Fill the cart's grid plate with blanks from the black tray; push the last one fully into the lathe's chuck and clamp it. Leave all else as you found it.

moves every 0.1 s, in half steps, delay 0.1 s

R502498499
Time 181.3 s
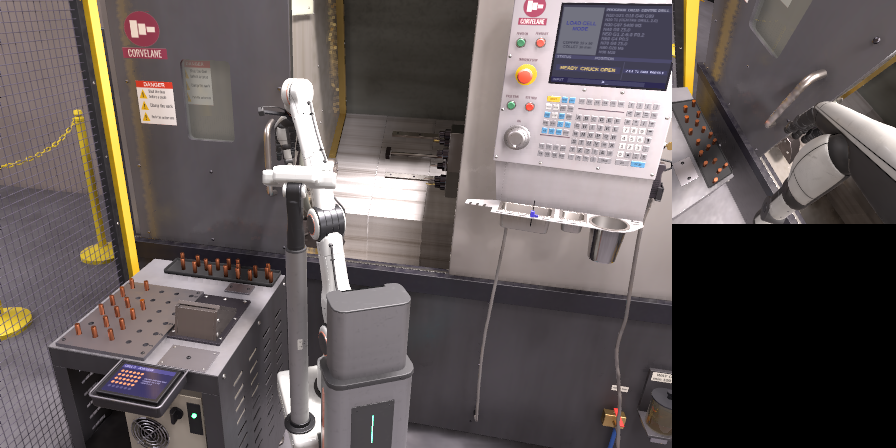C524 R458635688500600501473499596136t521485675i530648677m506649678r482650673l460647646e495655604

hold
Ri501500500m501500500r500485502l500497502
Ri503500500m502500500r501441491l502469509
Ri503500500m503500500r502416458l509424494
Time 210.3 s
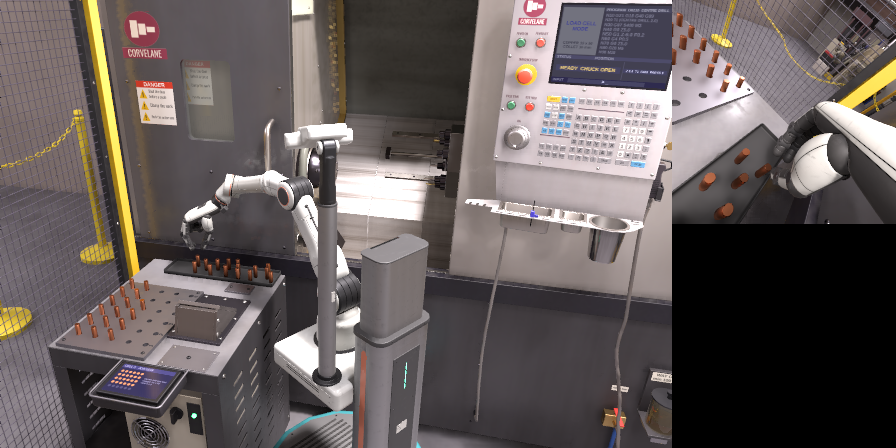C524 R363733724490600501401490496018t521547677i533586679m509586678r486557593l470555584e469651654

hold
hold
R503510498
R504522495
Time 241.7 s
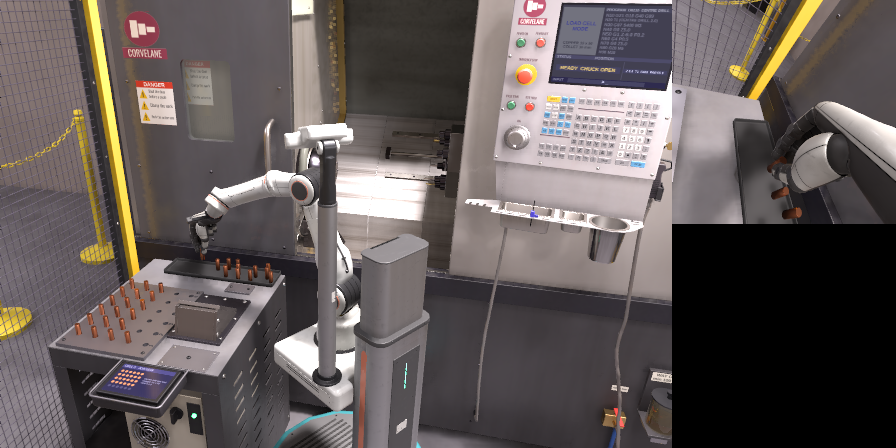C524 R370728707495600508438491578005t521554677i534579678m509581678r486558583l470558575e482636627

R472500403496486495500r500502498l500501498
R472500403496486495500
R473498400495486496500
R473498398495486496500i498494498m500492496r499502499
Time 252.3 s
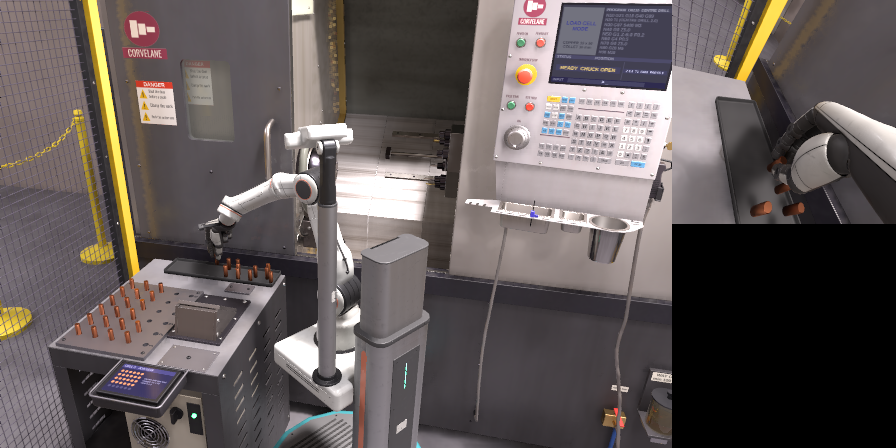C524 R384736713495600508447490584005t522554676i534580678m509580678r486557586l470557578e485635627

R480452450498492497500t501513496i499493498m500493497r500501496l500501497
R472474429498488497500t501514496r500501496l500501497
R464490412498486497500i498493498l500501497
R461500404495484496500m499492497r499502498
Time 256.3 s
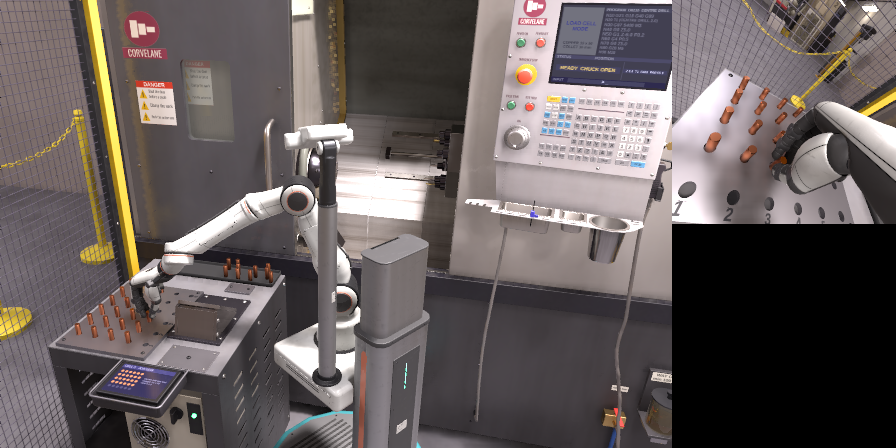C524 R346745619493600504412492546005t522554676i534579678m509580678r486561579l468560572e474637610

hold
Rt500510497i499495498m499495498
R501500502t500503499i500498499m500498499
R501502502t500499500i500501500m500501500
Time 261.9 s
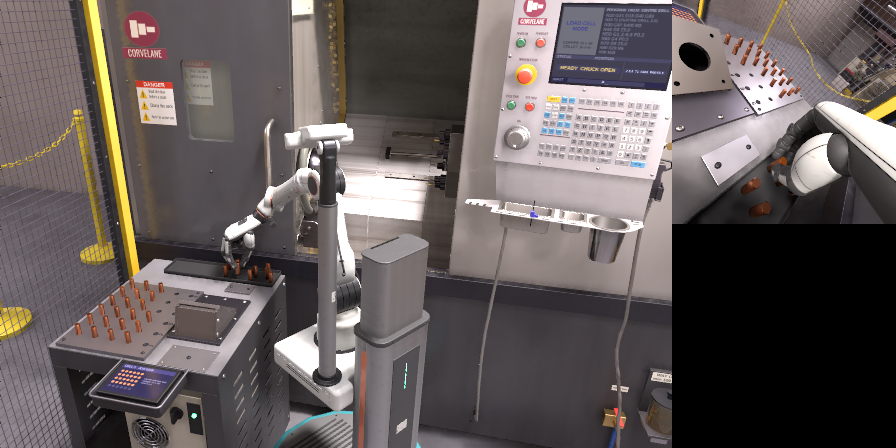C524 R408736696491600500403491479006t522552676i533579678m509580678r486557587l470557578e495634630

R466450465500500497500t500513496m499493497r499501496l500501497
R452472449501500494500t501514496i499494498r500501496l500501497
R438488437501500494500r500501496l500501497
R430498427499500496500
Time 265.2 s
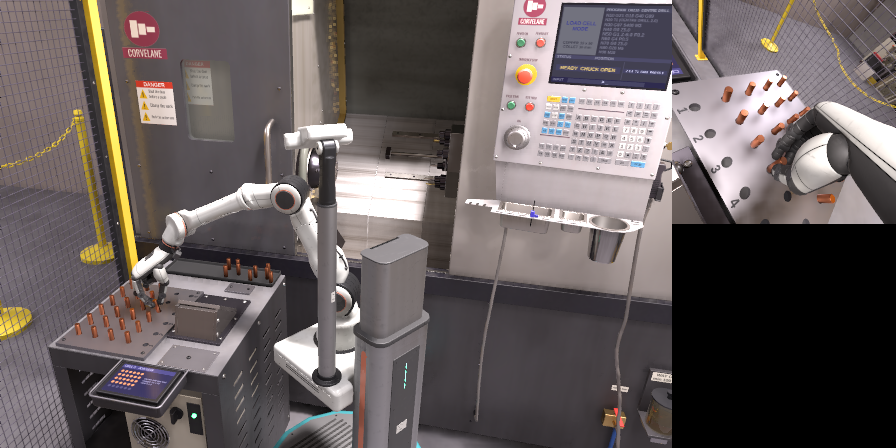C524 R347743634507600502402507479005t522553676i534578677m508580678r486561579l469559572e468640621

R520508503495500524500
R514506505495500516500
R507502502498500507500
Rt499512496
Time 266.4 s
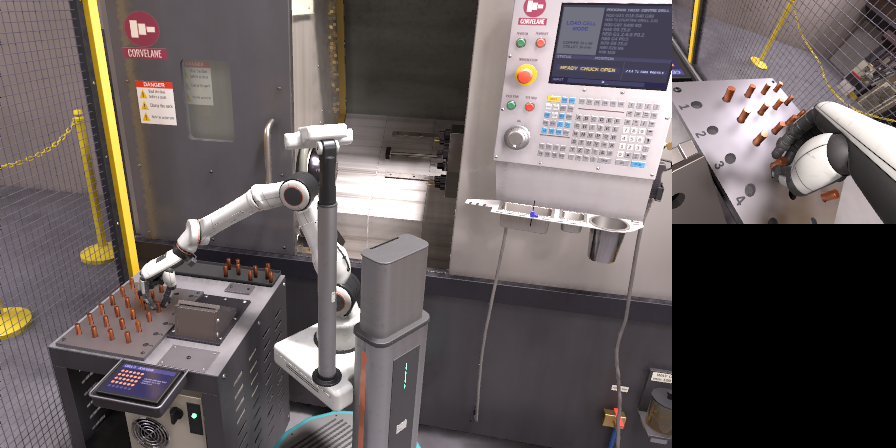C524 R350745635492600499403492479009t521551676i534581678m509582678r486561579l469559572e475637621

R502450503t500497500
R508440507500502500500t500499500i500503500m500503500r500499502l500499502
R518446524500504500500t500499500r500495505l501497507
R530462540500508500500r500497508l500498505
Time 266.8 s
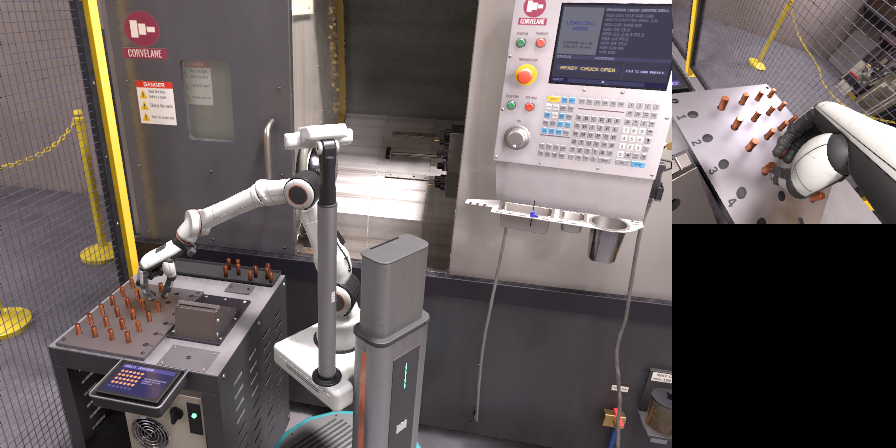C524 R350735636491600499402491480016t521548676i534585678m509586678r486560580l469559573e478636620

R542482559500510500500i500501500r500499505l501497505
R551492572502512499500r500500503l501499506
R556498578500514497500r500500503
R556498581500516500500l500501504
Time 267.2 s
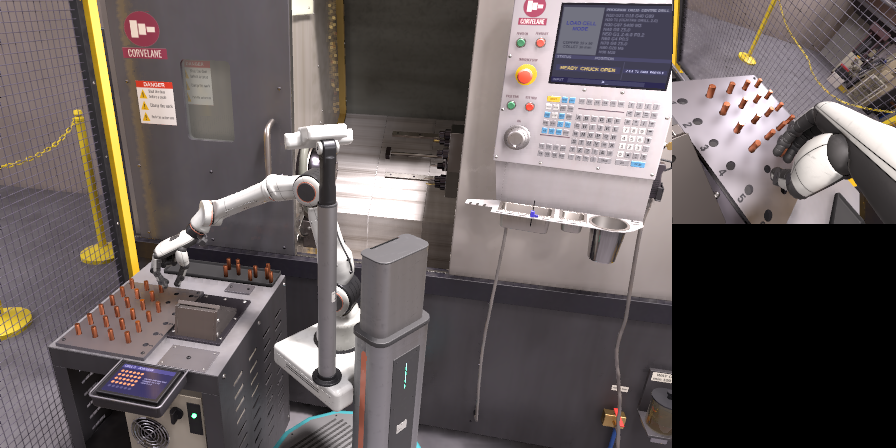C524 R360731650491600500401491488018t521547676i534586678m509586678r486557587l470555581e485634620

R558500584500516500500r500500503l500500502
R560500583502516499500r500500503
R558500581502514499500r500500503l501500501
R557498580502514499500r500500503
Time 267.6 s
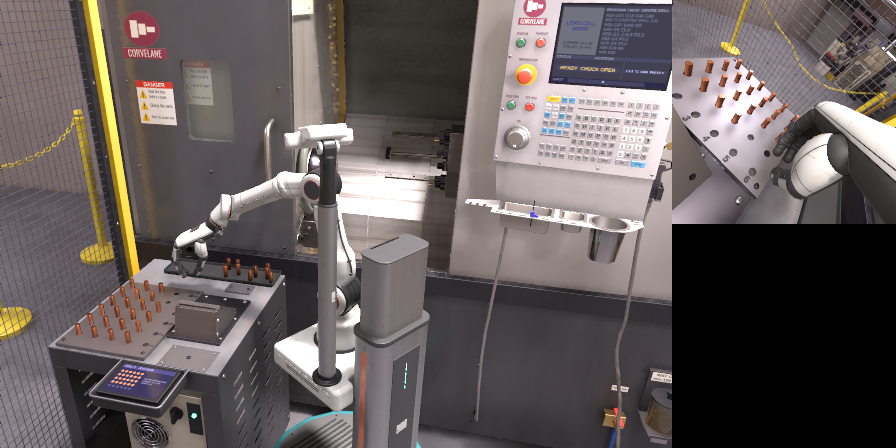C524 R372732668490600501400490500018t521547676i534586678m509586678r486557591l469555584e491633621

R556498581502516499500
R557500582502516499500
R557500582500514497500
R556498581500514497500
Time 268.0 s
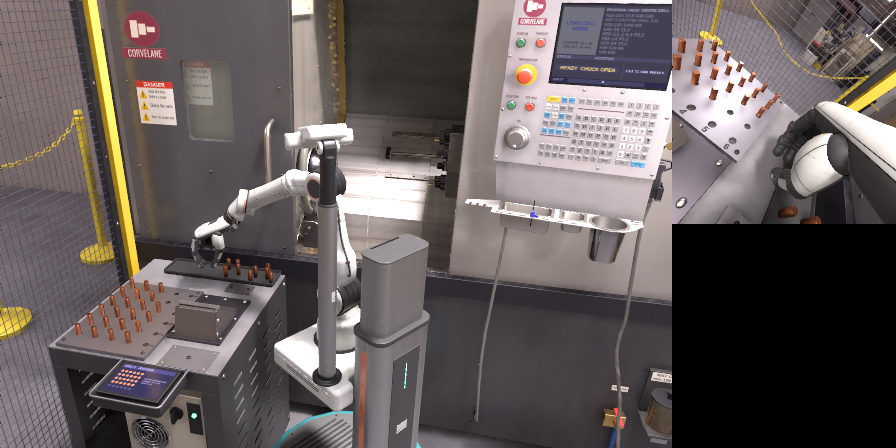C524 R384732686490599502401490512018t521547676i534586678m509586678r486557594l470556585e495632622

R548498571502514499500
R540500557502512499500
R529504538502508499500
R517506522502504499500
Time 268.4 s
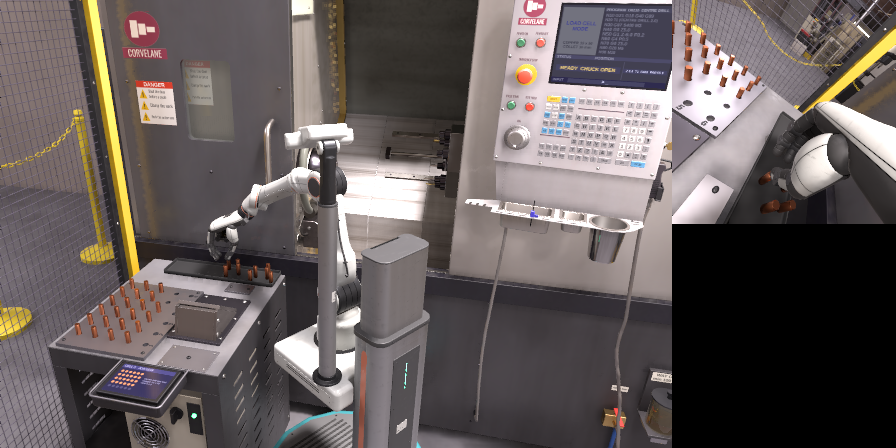C524 R394732700490600502403490521018t521547676i534586678m509586678r486557594l470556585e495633624

R508504511
hold
hold
hold
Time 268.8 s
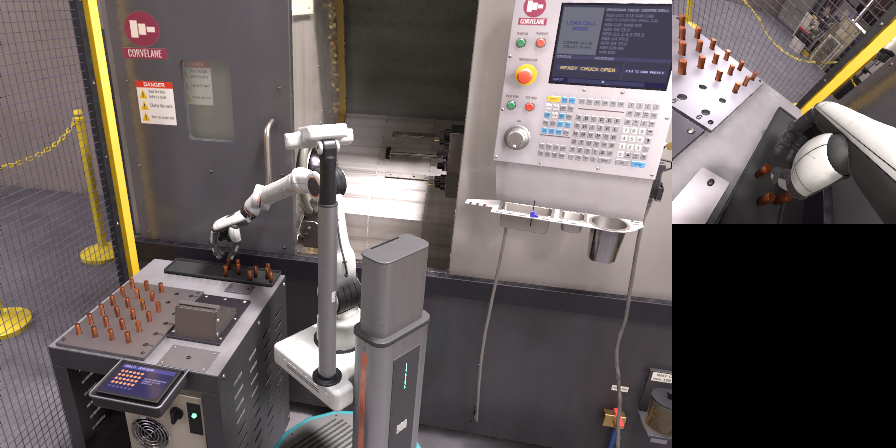C524 R395733703491600503403490522018t521547676i534586678m509586678r486557594l470556585e495633625

R501510494
R501524492
R503536490503500500500
R502538493
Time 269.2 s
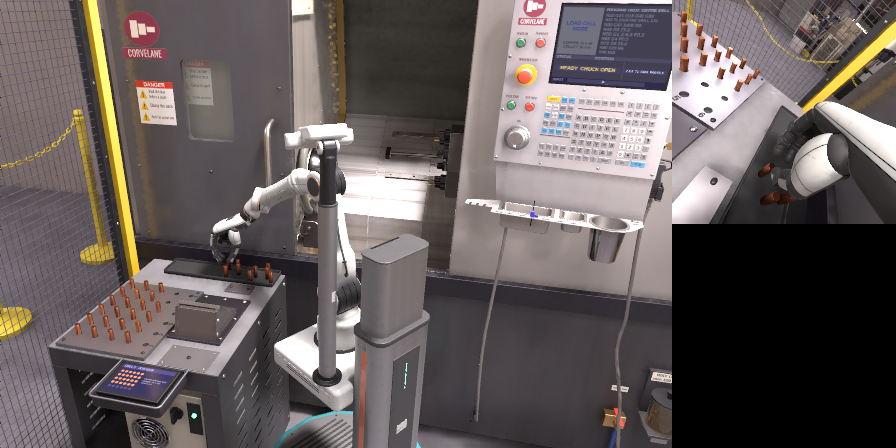C524 R395736702491600503403491522018t521547676i534586678m509586678r486557594l470556585e495633625

R502534496
R502528499t500501500i500498500m500497499
R502518499t500504500i500495500m500494499
R502508499m500495500
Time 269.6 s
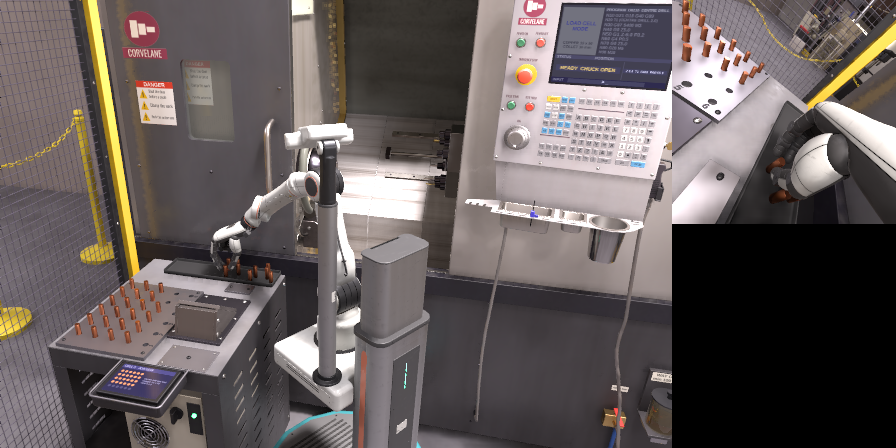C524 R395743701491600504403490522016t521548676i534585678m509585678r486557594l470556585e493633627

Ri500495500m500496500
Rt500503500i500495500m500496500
Rt500500501i499495500m501500500
Rt500501500i499499500m500499500
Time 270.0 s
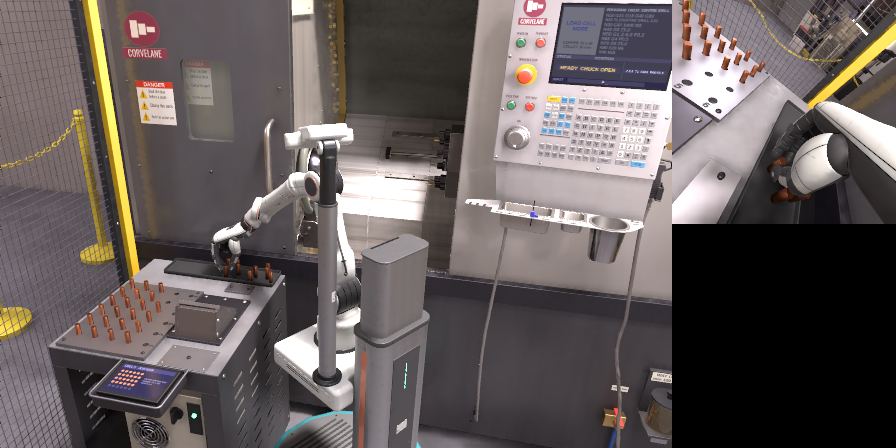C524 R395744701491599504403490522008t521550677i534579678m509580678r486557594l470556585e493634628

Rt501507497i499498498m500497498r500500498l500500498
R503496500t501511496i499497498m499495498r500500496l501500496
R503484500i499496498r500500496
R502464499i499495499m500495498r500500496l501501496
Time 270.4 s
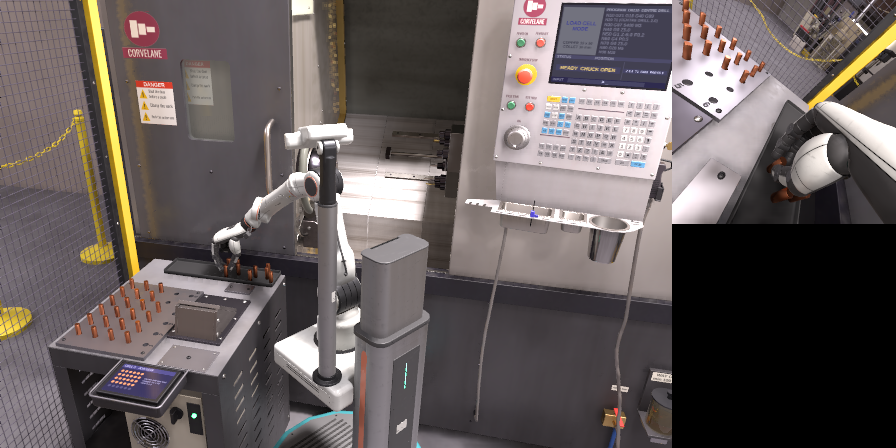C524 R395744701491600504403490522006t522552676i534579678m508579678r486557591l470556582e493634628

R499444496t501509498i499494499r500500496l501501496
R493432490499500498500t501510497i499494498m500494497r500500496
R479436476500496497500t501512497r500501496l500501497
R466456458499492496500t501514496i498494498m500493497r499501496l500501497
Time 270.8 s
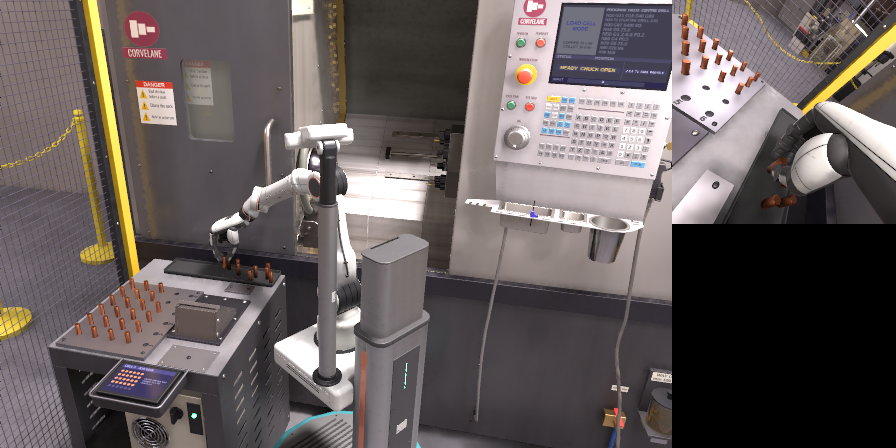C524 R394732700491600504403491522005t522552676i534578678m509579677r487557586l470557577e496632624

R449476438500488493500r499501496l500501497
R436492425498486491500t501513496r499501497l500501497
R433500420498484491500m499493497r500502497
R432500419498484494500
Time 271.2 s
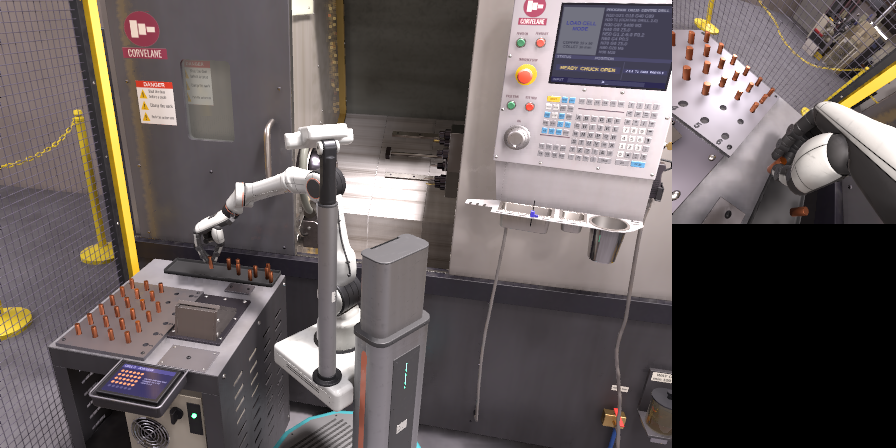C524 R382728685497600503401497512005t522553676i533578678m509579678r486558581l469559574e494633622

R433500420499484496500
R432500419498484494500i499493497r499502499l500501499
R432500419498484494500
R433500420498484494500
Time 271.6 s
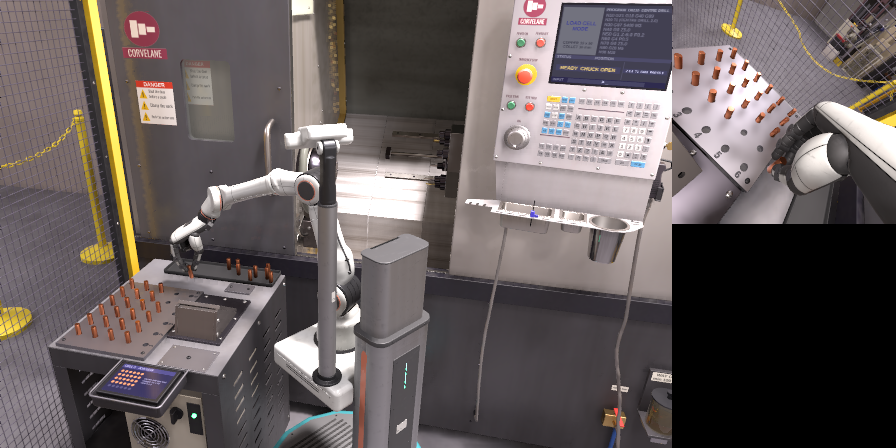C524 R367728668503600503400503500005t522553676i534578678m508579678r486560580l469559572e486634623

R438502424498486497500
R443510430498488497500
R460528450498490497500
R476544468
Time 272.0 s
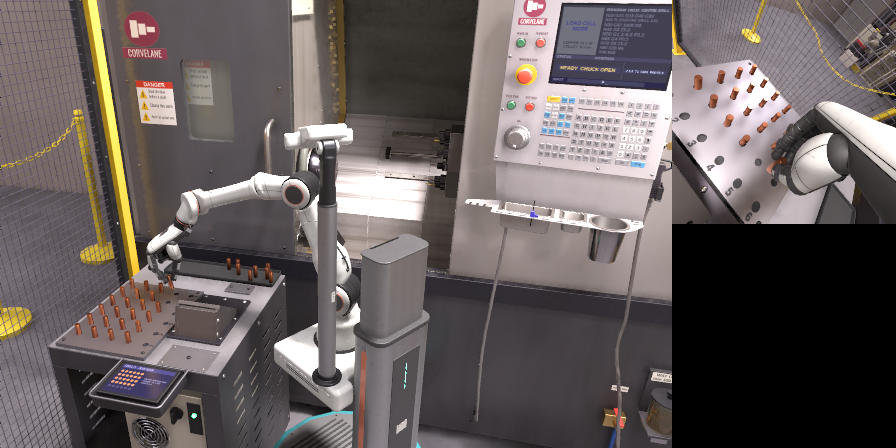C524 R354730652508600503401508490004t522553676i534578678m508579678r485561579l469560572e476637624

R490544487498498501500
R500534497
R503518500
R503506500
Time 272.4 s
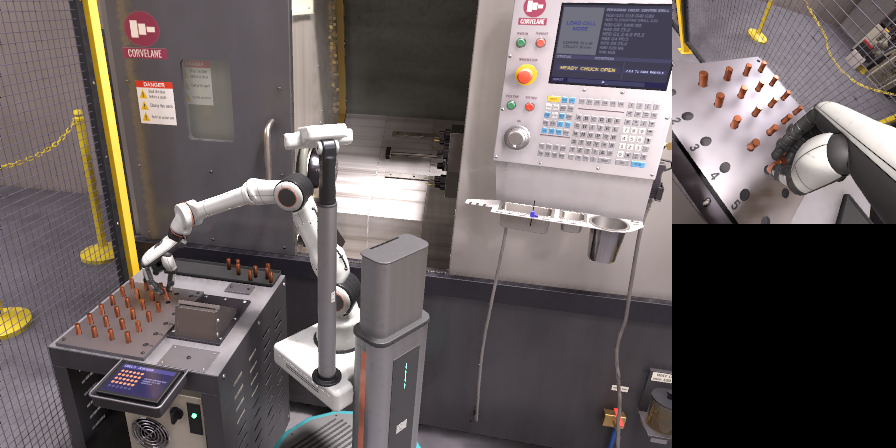C524 R351740649509600502401509488004t522553676i534578678m508579678r485561579l469560572e470640624

hold
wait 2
Rt500513496i499495498
R504500499
R504504499
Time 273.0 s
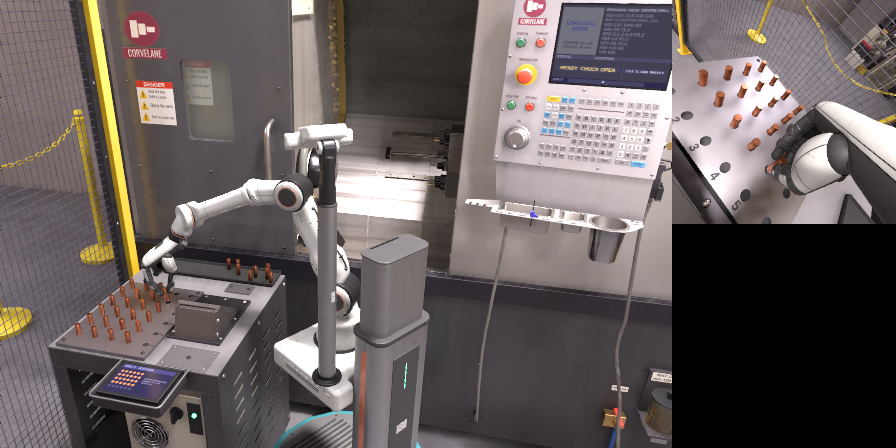C524 R351740649508600502401508488004t522553676i534578678m508579678r485561579l469560572e470640624

R504506499
R503506500
R501506502
R498504501
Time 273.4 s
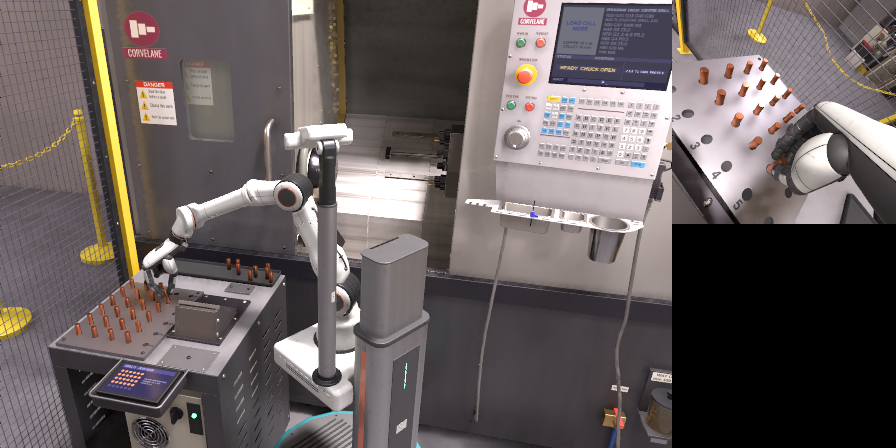C524 R351742649508600502401508488004t522553676i534578678m508579678r485561579l469560572e470640625

R500504500499500506500
R507504500498498511500
R516506501497498520500
R518510501496500525500
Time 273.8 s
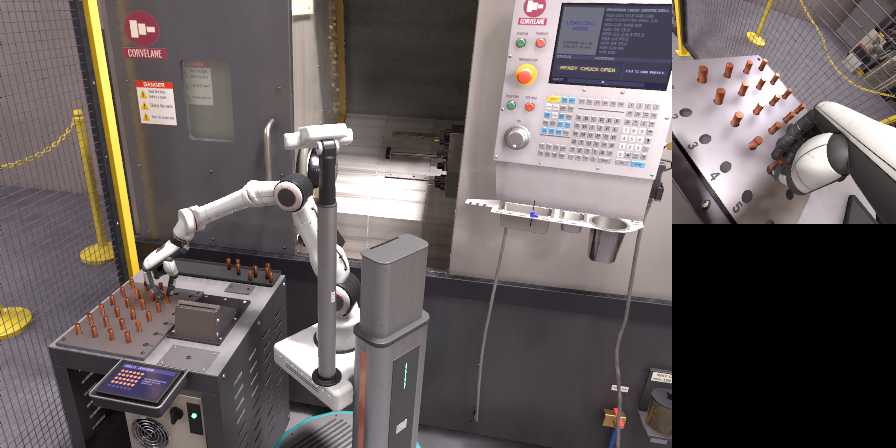C524 R351743649504600501401505487004t522553676i534578678m508579678r485561579l469560572e471639625

R517508502498502521500
hold
hold
R503498500
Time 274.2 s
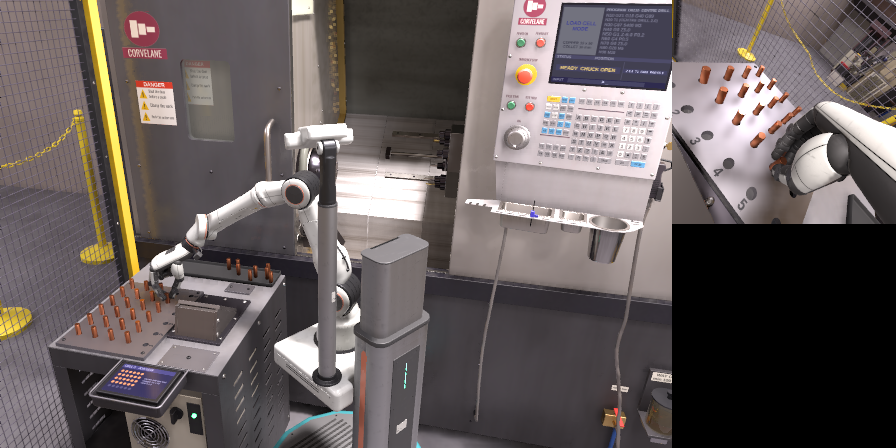C524 R353745649491600501401491488004t522553676i534578677m508579678r485561579l469560572e476637624

hold
R503498500t500506498i499497499m500496498
R503500500t500501500i500500501m500499500
Rt500499500i500501500m500501500
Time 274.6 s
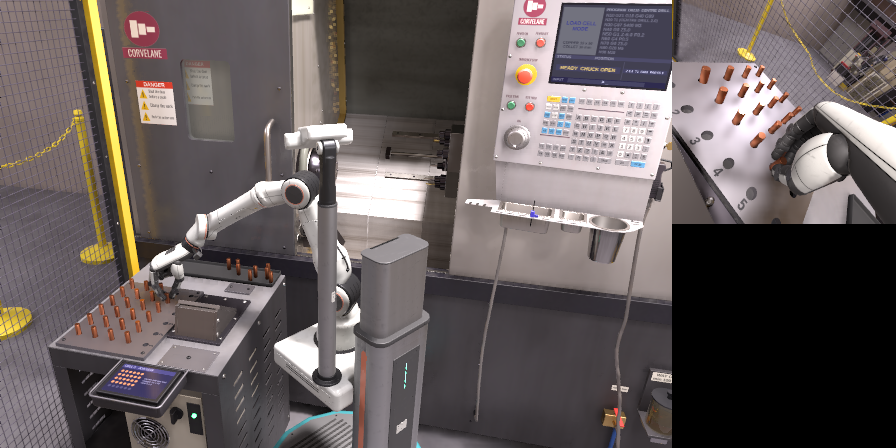C524 R353745649491600500401491488005t522552676i534578678m508579678r485561579l469560572e476637624

R503502500t500499500i500502500m500502500
R503492500t500498500i500502500m500503500
R503476500t500497500i500503500m500503500
R505454504t500496500i500504500m500504500
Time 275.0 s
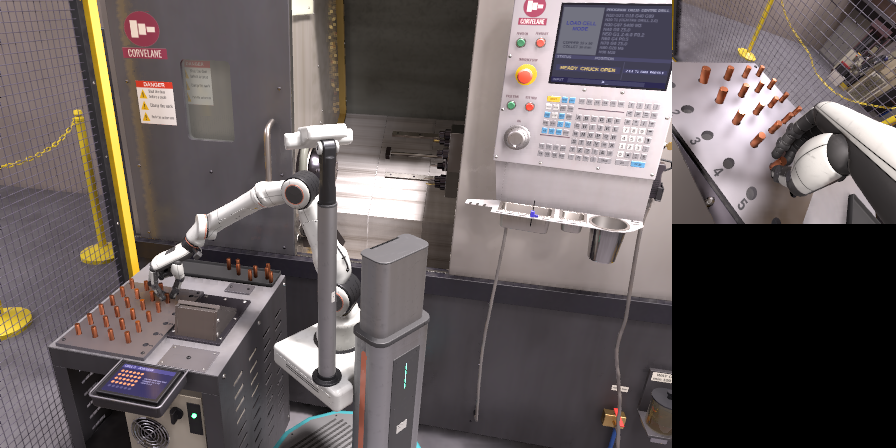C524 R353744649491600500401491488010t521550676i534580678m508582678r485561579l469560572e476637624

R512438506t500498500m500502500
R526442515i500503500m500502500r500499502l501498503
R547462530498502501500r500499505l500498504
R568482544i499502500r501495507l500497508
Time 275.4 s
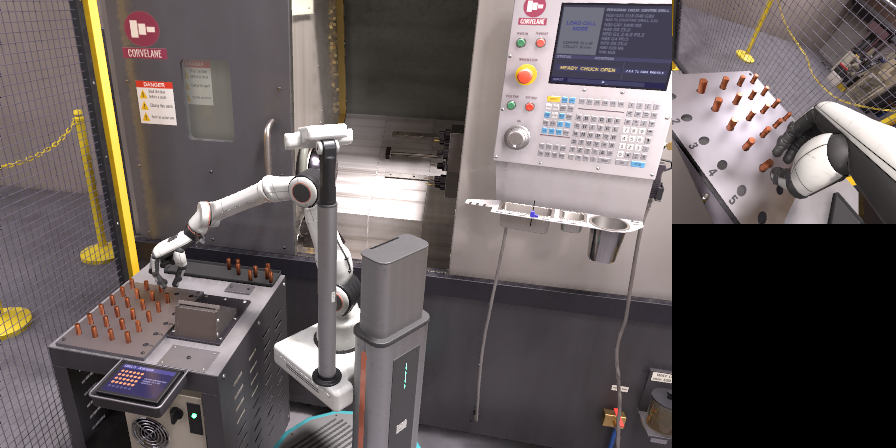C524 R357733652491600501401491488016t521547676i534585678m508585678r486560581l469559574e482635622

R584492555499502498500t500499500r501498508l500499505
R592498559499504498500r500500506
R593500560r499501505l501500502
R594500562500502497500l501500502
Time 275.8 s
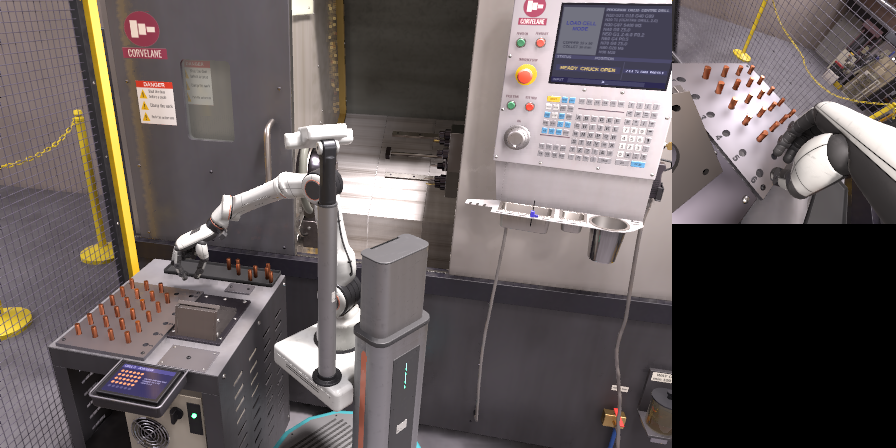C524 R374732664489599500401490491018t521547676i533586678m508586678r486558590l469557580e492633620

R594500562500504497500r500500503l501500502
R594502562r500500502l500500502
R596502561500502497500
R593502560500504497500l500499502
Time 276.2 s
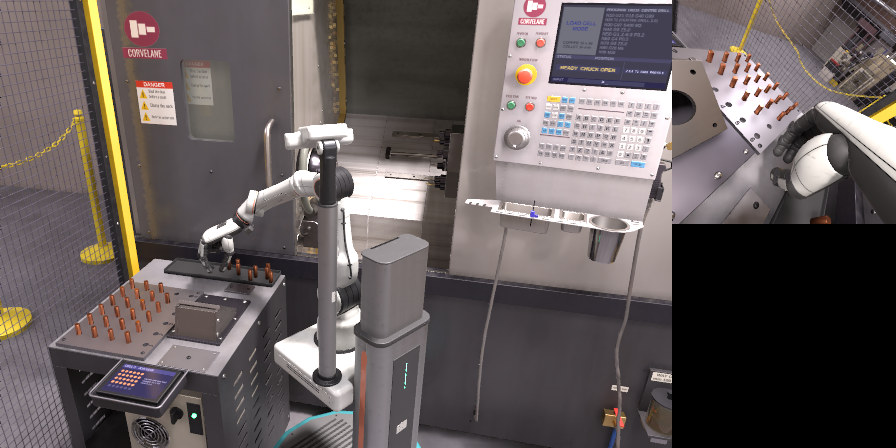C524 R394732677489599500401489493018t521547676i533586678m508586678r486558593l469557583e500631617

R591500562l501499501
R586500558499502496500l501499501
R576500551499502496500
R558504537
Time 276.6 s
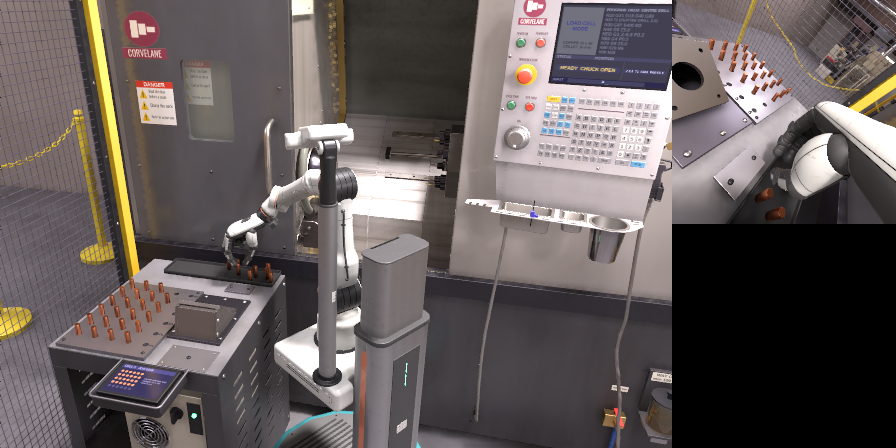C524 R413732690489599501401489495018t521547676i533586678m508586678r486557594l470556584e503631616

R538508524500502497500
R521508514
R509504506
R503500500
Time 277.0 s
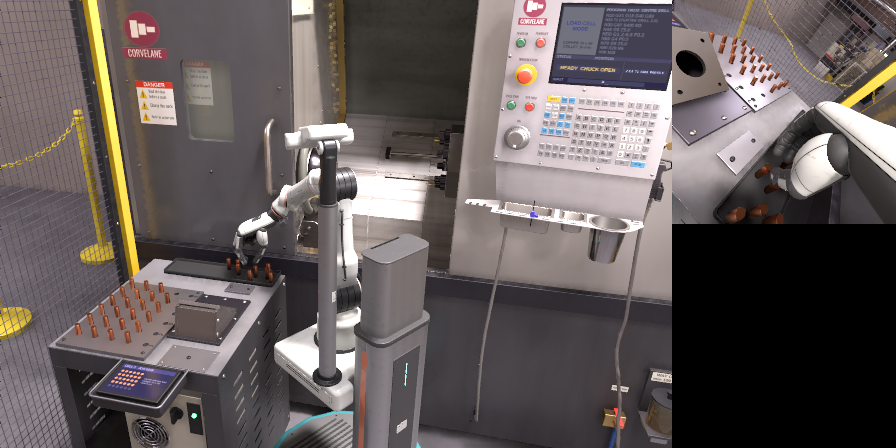C524 R420733695489599501401489496018t521547676i533586678m508586678r486557594l470555584e504631617

hold
hold
R499510496
R500522493
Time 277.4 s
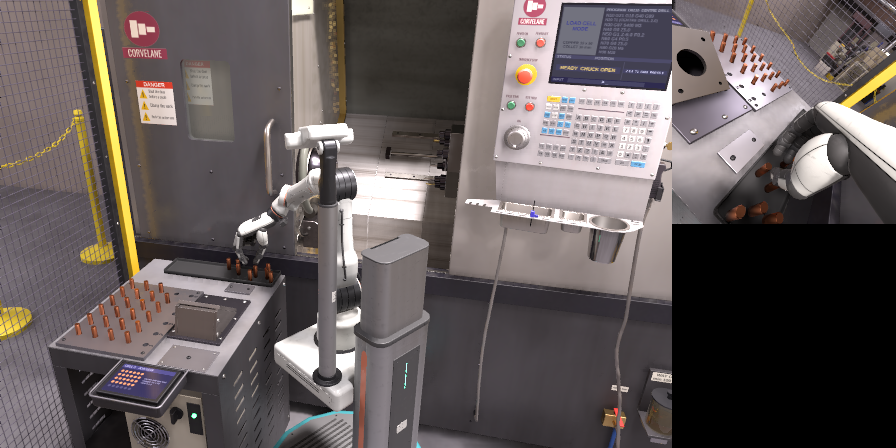C524 R420733695490599501401490496018t521547676i533586678m508586678r486557594l470555584e503631617

R501534492500500497500
R501538492
R501534494
R503526498t500502500i500497500m500497500
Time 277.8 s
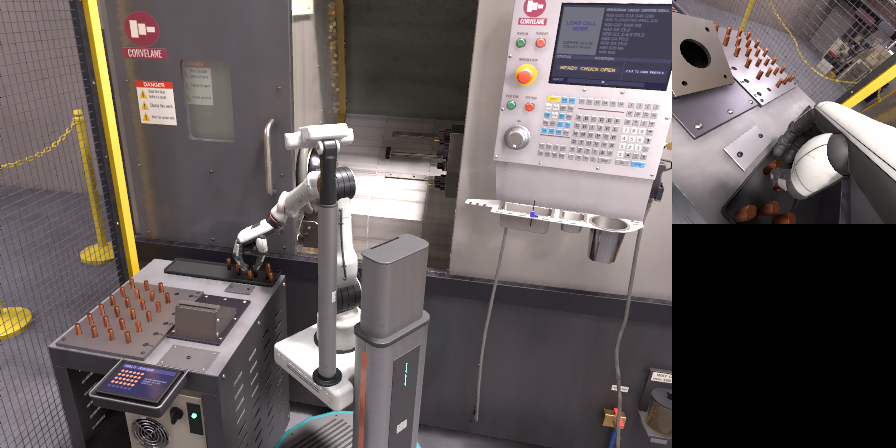C524 R420741693491600501400492496018t521547676i533586678m508586678r486557594l470555584e502631619

R502516499t500504500i500495500m500495500
R500506500t500504500i500495500
Rt500504500i500495500m500495500
R502500499t500504500i500495500m501495500
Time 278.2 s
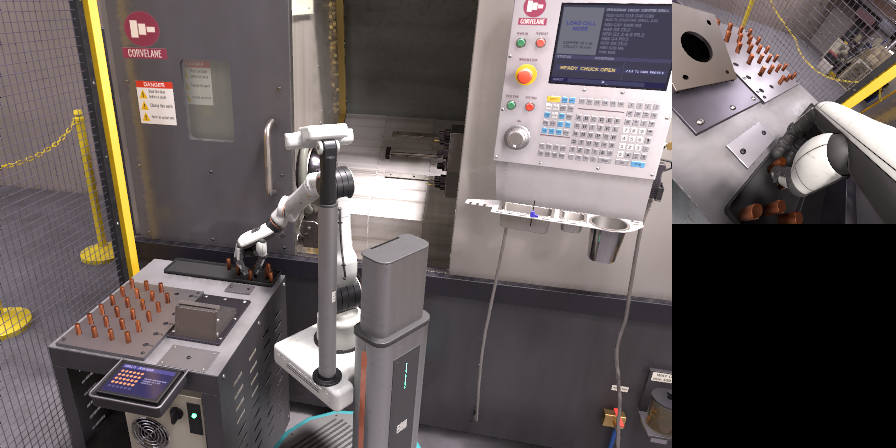C524 R420744693491600501400491496010t522550676i534581678m508581678r486557594l470555584e501632620

Rt500499500i500494500m501500500
Rt500504499i499498499m500498499r500500499
Rt501511496i499497498m499496497r500500496l501501497
R501496502t501514496i499497498m499494497l501501496
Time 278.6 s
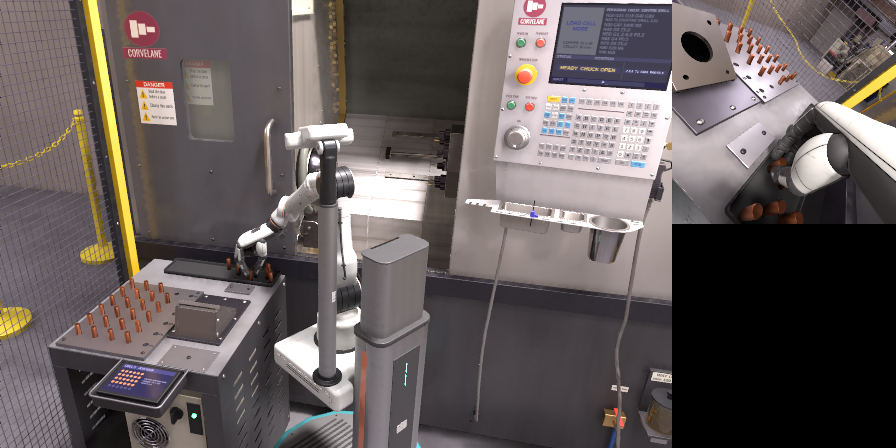C524 R420744693491600501400491496007t521550677i534579678m509579678r486557593l470555584e502632620

R500482500t501510497m500496498r500500496
R500464500i499494498m500495498r500500496l501501497
R498442497t501510497r500500496l501501497
R488430494i498493498m500494498r500501496l500501497
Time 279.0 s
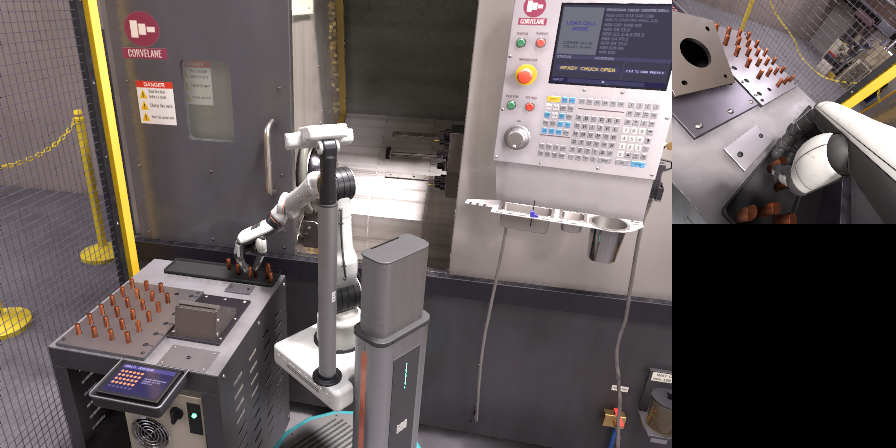C524 R420739693491600501400491496005t522553676i534579678m509579678r486557588l470557579e502631619

R466436485500500497500t501512496m500494497r500501496l500501497
R445458476499500496500t501513496i498492497m500493497r500501496l500501497
R422480466500500493500r500501496l500501497
R407494460500500493500r500501497l500501497
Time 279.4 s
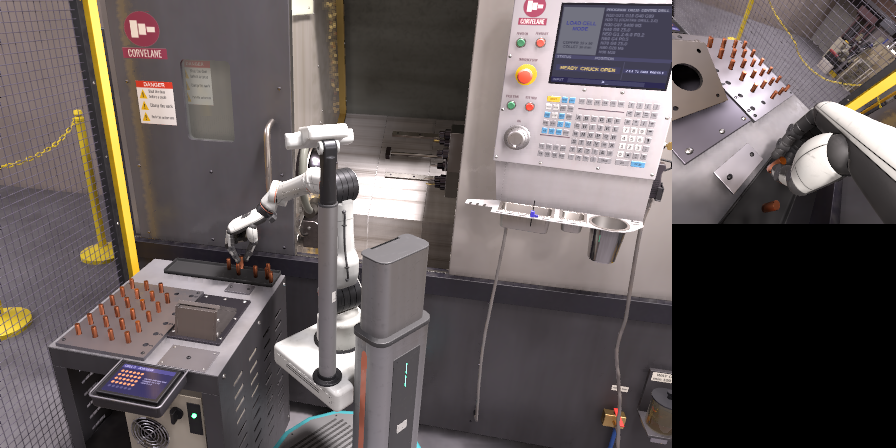C524 R411728689494600501400494496005t522553676i534579678m509578678r486558583l469558575e504631615

R401498455501498494500i498493497m499494497r500501497
R401500455499500496500
R398500454500500497500r499502499
R399500456500500497500
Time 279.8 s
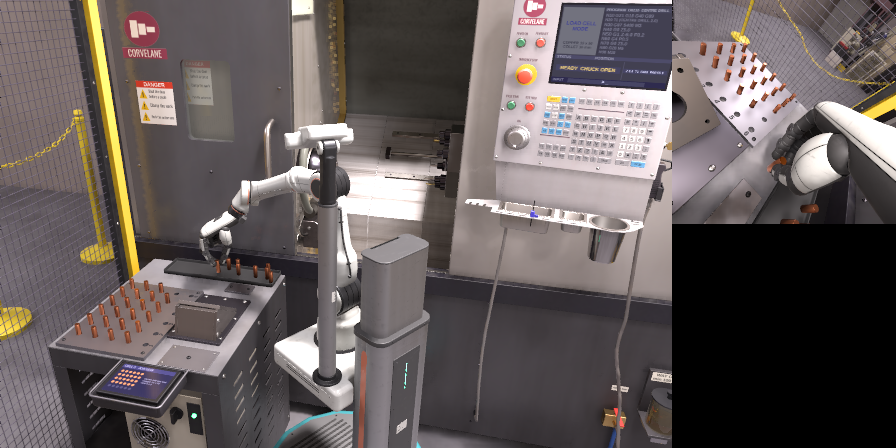C524 R389728679501600500400501496005t522553676i534579678m509578677r486559580l469559573e497632620

R402500456500500497500
R402502456502500496500
R403504458502500496500
R410508460500500497500
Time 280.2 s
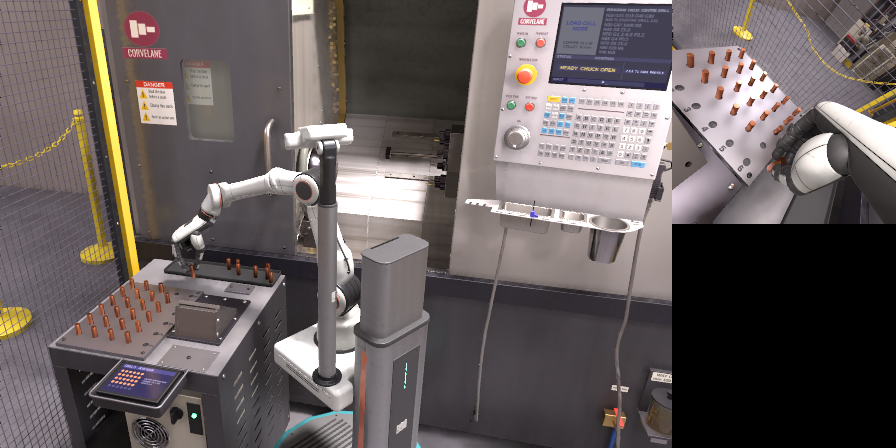C524 R368728669506600501400506496005t522553676i533579678m508578677r486561580l469559573e485635625

R436526471499500498500
R458544481
R484548492
R498538497
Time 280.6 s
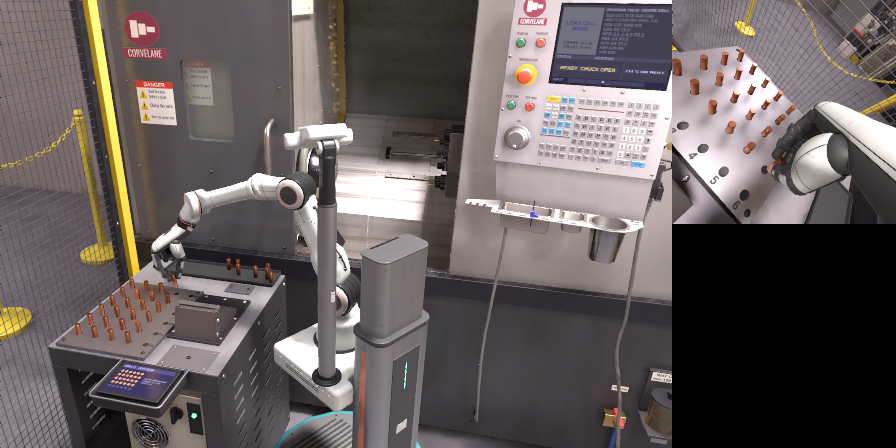C524 R354735663509600501401509496005t522553676i533579678m508578677r486561580l469559573e472639628

R503520500
R504506502
hold
hold
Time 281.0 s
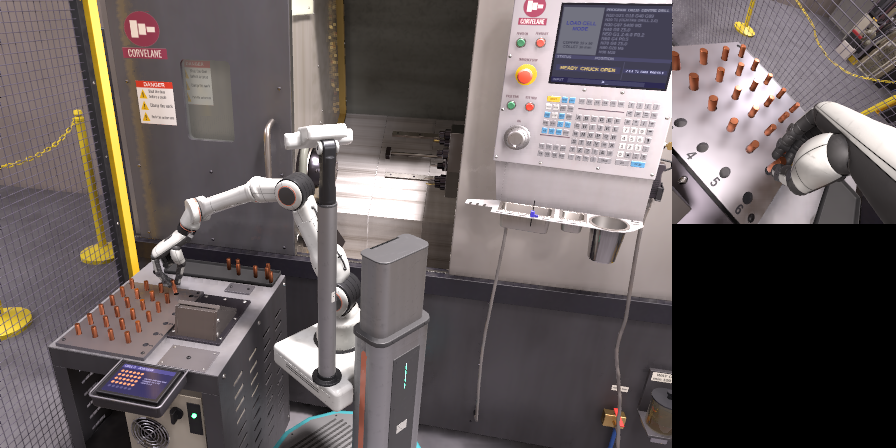C524 R354740663508600501400508496005t522553676i533579678m508578677r486561580l469559573e471640628

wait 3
R506496501
hold
R503496500
hold
